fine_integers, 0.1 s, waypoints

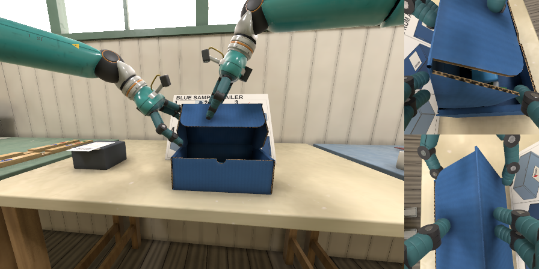R 573 20 993, 9 43 -90, 100 -1 9, 49, tips 0 -33 146, 12 32 146, -12 34 147. L 581 98 941, 21 -71 -67, -94 5 -34, 96, tips 0 57 145, 12 -56 147, -12 -56 147. Base. Camera 192 9 998, 98 9 -17, 9 -100 0
57298,2037,99258,-19970,-20275,-5429,4912,0,-3326,14564,1151,3238,14616,-1152,3353,14705,58052,9847,94120,16609,-20218,10616,9572,0,5703,14532,1152,-5552,14670,-1151,-5605,14684,0,0,0

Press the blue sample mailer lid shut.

57345,2064,99151,-19976,-20267,-5427,3481,0,-2974,14441,1151,3270,14619,-1152,2707,14629,57864,11838,95120,16610,-20219,10616,9277,0,5404,14532,1151,-5402,14670,-1152,-5567,14689,-48,67,3
